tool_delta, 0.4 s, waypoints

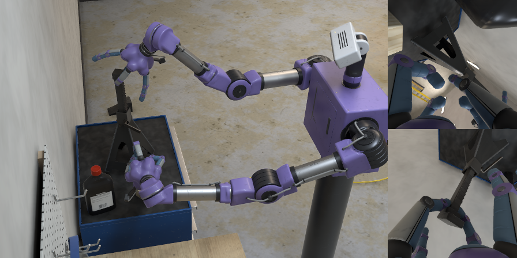R -289 1050 1683, -62 76 17, -27 0 -96, 17, tips 0 -19 179, 116 0 177, 5 17 178, -116 0 177. L -230 1314 1523, -33 17 93, -94 1 -34, 15, tips 0 0 179, 34 0 132, 0 -34 132, -34 0 132. Camera 1508, 0 61 79, 100 0 0

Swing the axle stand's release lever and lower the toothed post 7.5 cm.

R507505502502499499485t500526482i500500500m495464473r500500500 L499499504500500500501t500501500i500501501m500500500r500500500
